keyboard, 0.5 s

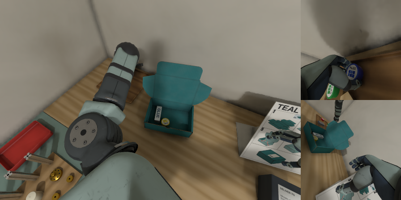R 402 405 96, -5 96 26, -20 -26 94, 66, tips 12 0 105, 18 79 106, 3 78 105, -11 79 103. L -147 630 710, 0 100 -1, 22 -1 -98, 37, tips 12 -14 105, 18 -65 106, 3 -63 105, -10 -59 102. Base. Head 48 54. Camera 648, 0 82 58, 100 0 0

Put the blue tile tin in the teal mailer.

R> x1 L> a1 r80 s41 e8 x15
